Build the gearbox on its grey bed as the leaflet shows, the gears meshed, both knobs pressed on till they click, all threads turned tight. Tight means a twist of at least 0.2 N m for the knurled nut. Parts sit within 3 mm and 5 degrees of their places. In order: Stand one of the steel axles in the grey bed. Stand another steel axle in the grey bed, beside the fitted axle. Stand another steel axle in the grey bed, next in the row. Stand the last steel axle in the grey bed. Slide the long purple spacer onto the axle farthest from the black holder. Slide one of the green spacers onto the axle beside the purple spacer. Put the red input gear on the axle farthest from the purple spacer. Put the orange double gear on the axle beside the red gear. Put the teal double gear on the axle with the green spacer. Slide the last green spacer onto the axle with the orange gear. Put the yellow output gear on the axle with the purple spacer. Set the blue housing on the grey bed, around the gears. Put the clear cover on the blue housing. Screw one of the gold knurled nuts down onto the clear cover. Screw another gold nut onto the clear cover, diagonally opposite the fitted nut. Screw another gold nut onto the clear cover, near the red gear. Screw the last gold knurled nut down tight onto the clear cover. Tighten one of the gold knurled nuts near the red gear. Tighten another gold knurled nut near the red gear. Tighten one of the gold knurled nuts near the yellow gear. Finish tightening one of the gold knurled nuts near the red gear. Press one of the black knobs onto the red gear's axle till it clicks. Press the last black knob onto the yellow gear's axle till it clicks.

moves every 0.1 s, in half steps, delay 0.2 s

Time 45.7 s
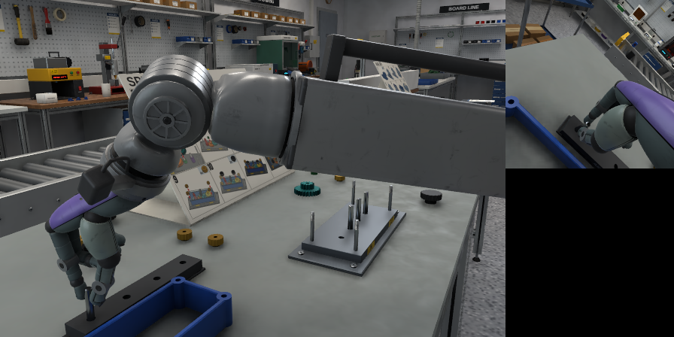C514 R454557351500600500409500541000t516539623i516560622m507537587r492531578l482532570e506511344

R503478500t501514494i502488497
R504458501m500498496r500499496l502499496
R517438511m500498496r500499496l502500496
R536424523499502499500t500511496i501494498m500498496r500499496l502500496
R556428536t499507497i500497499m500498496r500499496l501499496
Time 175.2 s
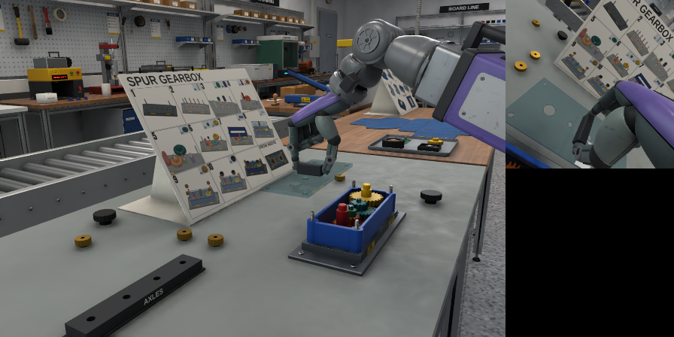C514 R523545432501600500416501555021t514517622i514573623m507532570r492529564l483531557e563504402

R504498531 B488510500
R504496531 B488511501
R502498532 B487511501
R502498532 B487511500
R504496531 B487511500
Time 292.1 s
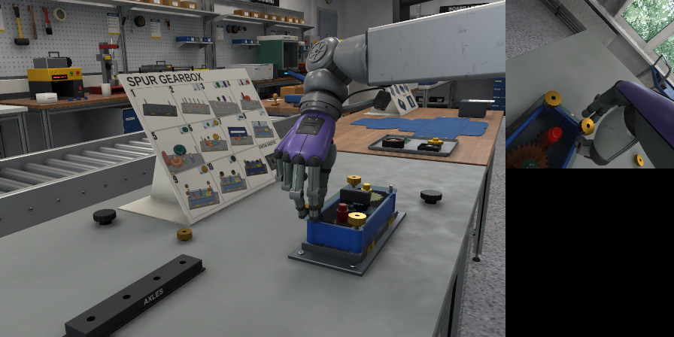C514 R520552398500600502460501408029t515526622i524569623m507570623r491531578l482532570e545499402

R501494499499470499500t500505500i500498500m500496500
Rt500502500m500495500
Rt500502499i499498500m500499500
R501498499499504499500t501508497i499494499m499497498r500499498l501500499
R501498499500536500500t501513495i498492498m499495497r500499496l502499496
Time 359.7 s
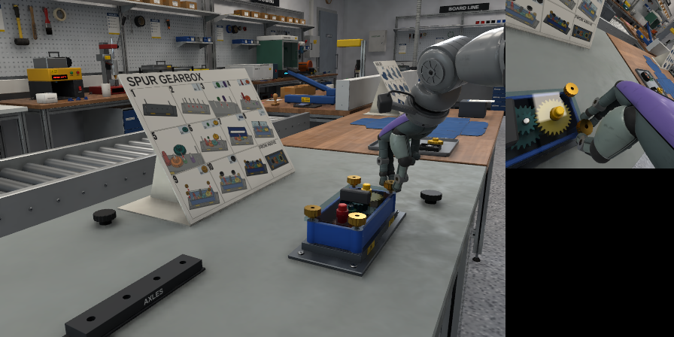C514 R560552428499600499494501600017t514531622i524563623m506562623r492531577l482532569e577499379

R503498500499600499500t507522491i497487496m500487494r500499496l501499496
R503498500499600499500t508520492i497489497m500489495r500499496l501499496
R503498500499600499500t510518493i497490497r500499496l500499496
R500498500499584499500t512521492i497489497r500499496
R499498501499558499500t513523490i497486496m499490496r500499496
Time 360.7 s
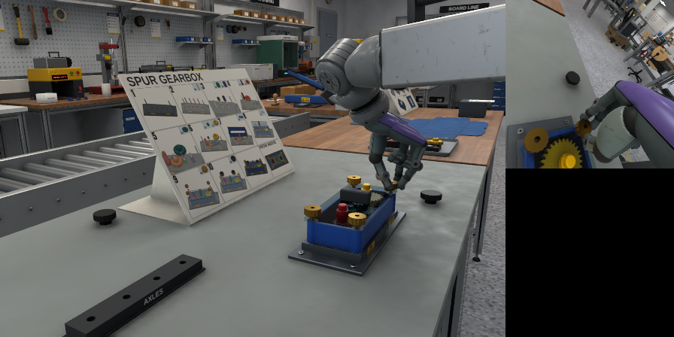C514 R560552427500600500596500527010t508534620i525562623m505557621r492528566l483530558e548500396

hold
hold
R499498507500510503500
R500498508500522503500t516523489
R500498508500528500500
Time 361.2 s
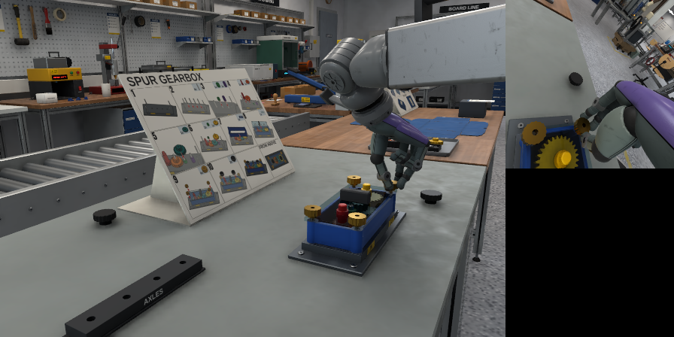C514 R560552427500600500596500530010t510534621i525563623m506555620r492528564l483531556e549500394

R500500508500530500500
R500500508500530503500t518524489
R500498508500530503500
R500498508499530501500
R501500501500496500500t510521490i497487496m499493496
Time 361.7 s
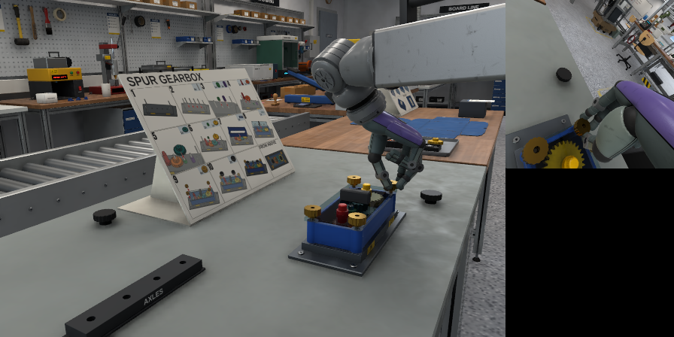C514 R560552427500600500600500504009t508535620i525562623m506556620r492528564l483531556e547500401

hold
hold
Rt510522491i496484495m500493498
hold
hold
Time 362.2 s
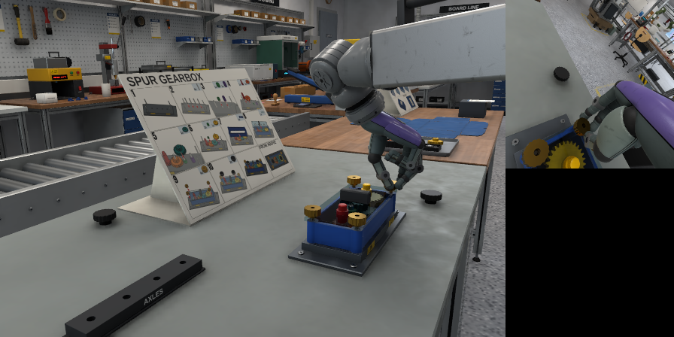C514 R560552427500600500600500502005t507537619i525562623m505553619r492528564l483531556e546500401

R502498504500512503500
R502498504500528503500t511521491i496483495m499493497
R502500504499534501500
R502500504499534501500
R500500506500534503500t512522491i497483495m500492497
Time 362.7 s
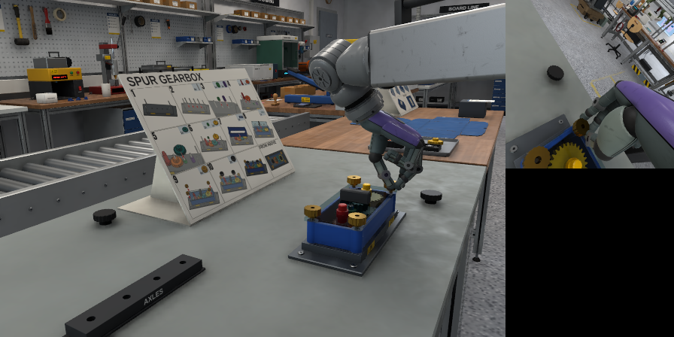C514 R560552426500600500599500489002t506540619i525561623m506551620r492528564l483531556e546500404

R500498506500534503500
R500498506500522500500
Rt513521491i495483494m499491496
hold
hold
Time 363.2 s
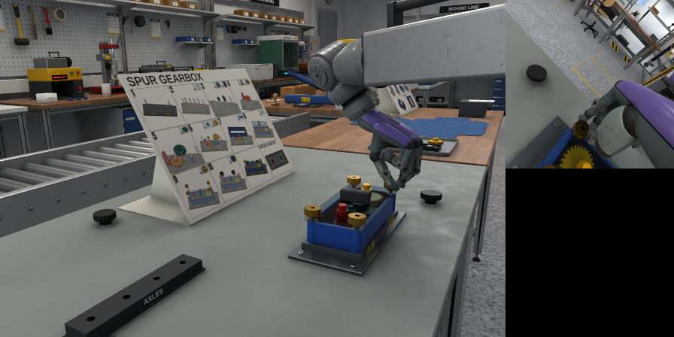C514 R560552426501600500593499463000t504544618i526558622m506550621r492528564l483531556e546500412

R499498510500490503500t514518492i496486495m500491495r499501499l500500501
R498498514500476503500t512505498i498495498m501500498r499501504l500501504
R496498513500446503500t508490502i499508501m501513500r499501506l500501511
R499500513503418503500t507483504i499510501m501516501r499502512l499501513
R502500510503406503500t509481504i499508500m501517501
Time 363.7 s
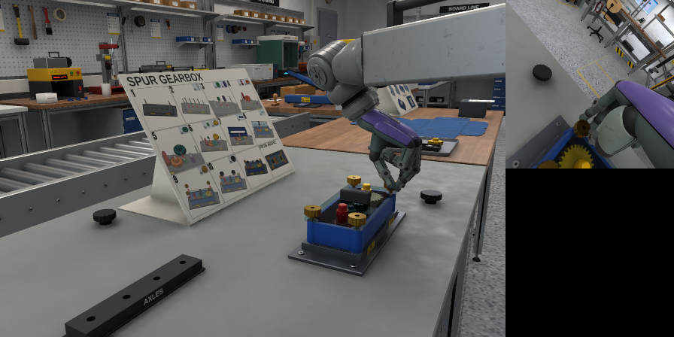C514 R560552427500600499597500474000t503543618i525561623m506554622r492529567l483531558e546500411

R502500504501402501500t513485503r500502505
R500498500503404500500t512491501i500502500m500503500
R501498499503404500500t505499500m500499500l500501502
R503498497501404501500t500503500i500499500
R503498497501404501500t497504500
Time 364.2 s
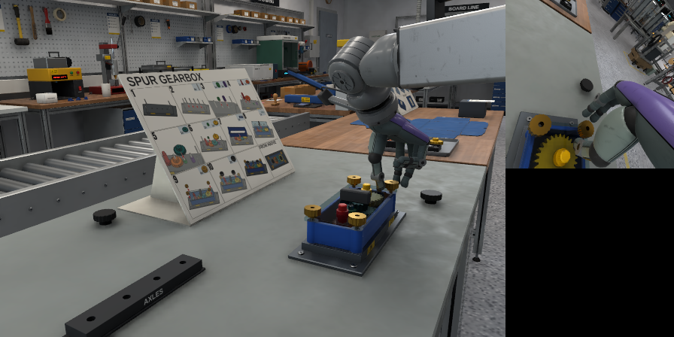C514 R560552429500600499583501556035t517521622i524571623m507572623r491532578l482532570e552499391

R501498499503402503500
R501498499503402503500t499502500i500498500m500498500
R503498497503404503500t499505500i500495500m500495500
R504498498503410503500t499505500
R503496500503442503500t499505500i500495500m500495500
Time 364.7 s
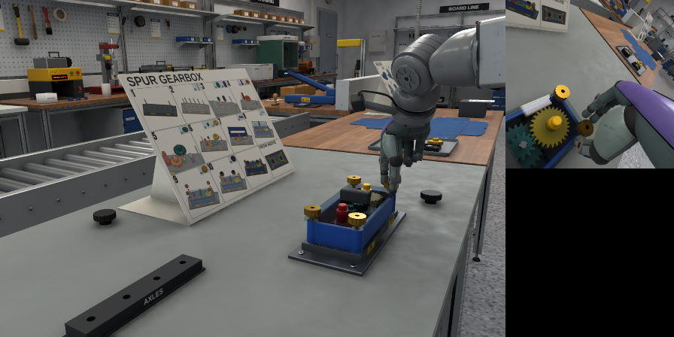C514 R560552428500600499509501600028t516526622i524569623m507569623r491532578l481532571e571499379

R501496501503478503500t500505500i500495500m500495500
Rt500500499i500495499m500495500
Rt500503499i500499500m500499500
R501498499500506500500t501513496i499496499m499496498r500499498l501500499
R503498497499540501500t502524492i498491498m499491496r500499496l502499496
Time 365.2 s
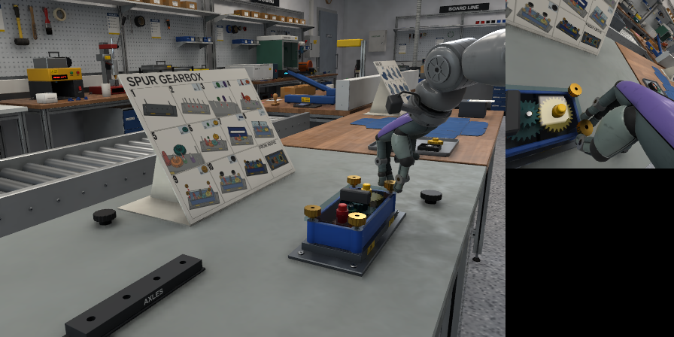C514 R560552428499600500475500597020t515528623i524563623m507563623r491532578l481532571e581499380

R501498499499578501500t503529487i497486496m499487494
R500498500499596499500t504527488i497485496r500499496l502499496
R501498501500600497500i497485496m499486494r500499496l502499496
R503498500501600499500t511526489r500499496
R501496501500600500500r500499496l501499496
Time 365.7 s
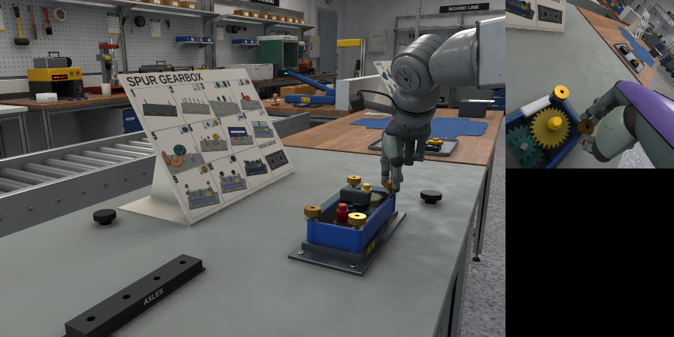C514 R560552428499600499530501595015t509533621i524562623m506562623r492531574l483531566e571499379

R501496501499598499500t516526489i497486496m500489495r500499496l501500496
R497496500499596499500t518526488r500499496
R494496503499572499500t513524490i498488497r500499496l500500498
R496498504497548500500r500499496l500500498
R496496504497536500500
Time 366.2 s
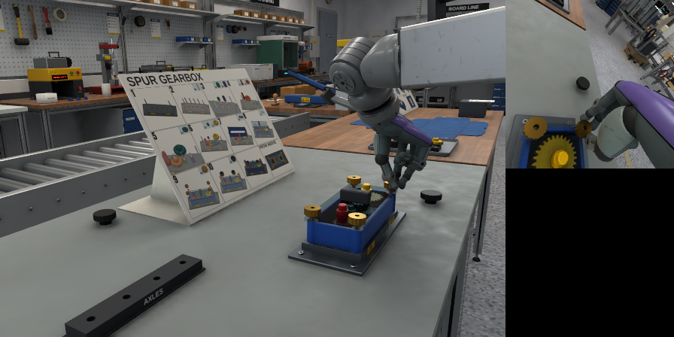C514 R561552428499600501593500537006t503537619i524560622m506557621r492529569l484530560e552500391

R496496504497532500500t516520492r500500496l500501499
R496496504499532501500
R495496506499538501500t516522491i497486495m500490496l500501499
R496496507499560501500
R496496507497578503500
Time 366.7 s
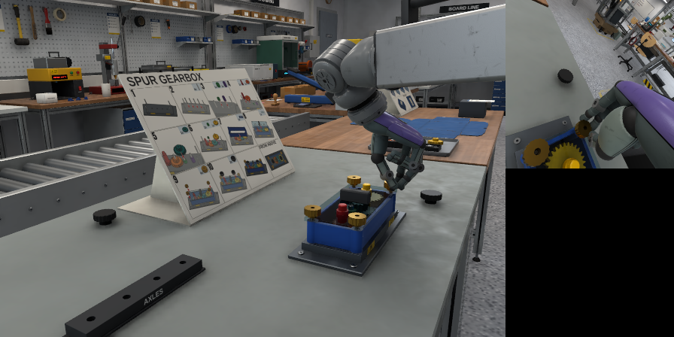C514 R561552427500600501600500505001t501541618i524559622m506556620r492528565l483531557e547500400

R496498507497556503500
Rt513507497i497488496r500500498
hold
hold
R500500500500500500500t514509497i497487495m498486494l501500501
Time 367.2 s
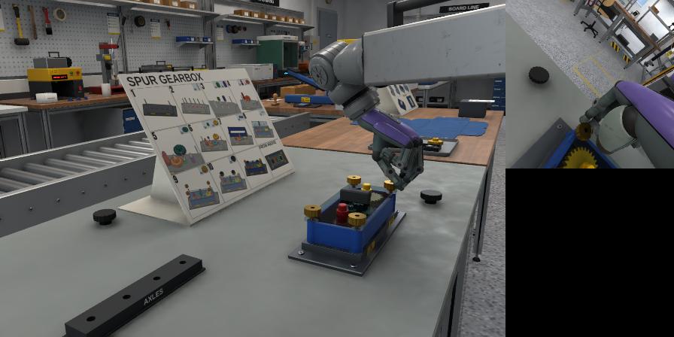C514 R561552428500600500593500463000t504553614i524557622m507558622r492529564l483531556e547500413

Rm498485494
hold
Ri498487495
R500498500500500500500m497485493
Rt513511495i497487495
Rt513512495m496483492
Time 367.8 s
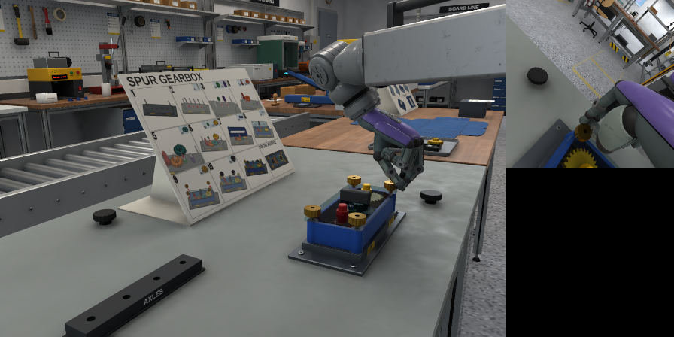C514 R561552427501600500593499463000t504553615i525555621m509558623r492529564l483531556e547500413

Rt513512494i496488495
R499500501i496487495m496484493
R497500503499494504500t512508495i497490496m496488494r499500500l500500502
R492500506499484504500t508494501i498500500m497497498r499500503
R487500507499462504500t508477505i500511502m498510500r499502510l500500509
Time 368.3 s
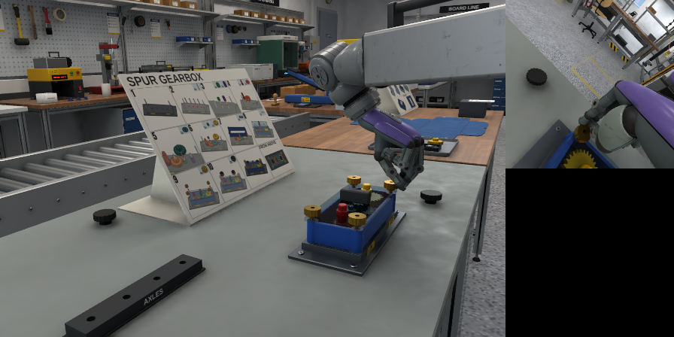C514 R562552427501600500593499463000t504553615i524553621m510557624r492529564l483531556e547500413

R489498506500432503500t507470506i501513502m499515501r500501508l500501512
R492498506501410501500t509466508i501514501m500512501
R496504507501402501500t512467508i499509500m499506500r500501503l500501506
R497508503501402501500t515474506i499503500r500501503
R500502500501402501500t507493502i499500500
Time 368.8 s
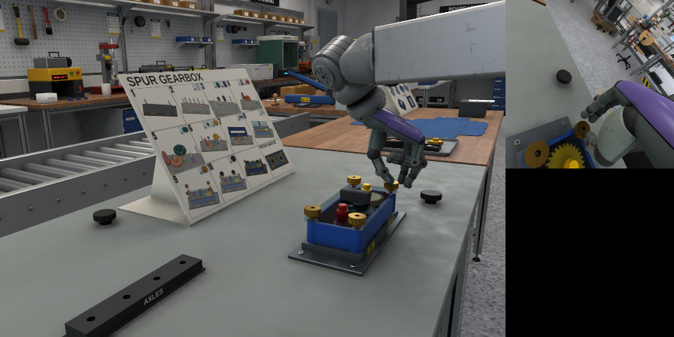C514 R560551428500600500599500515025t508530618i525569623m508571625r492530574l482531567e547499402

R501498499501404501500t500506500r500501502l500501502
R503498497501402501500t497510499m499499499
R501498496501402501500t497508499
R501498496501402501500t499505500
R501498499503404503500t499500501i500497500m500495500
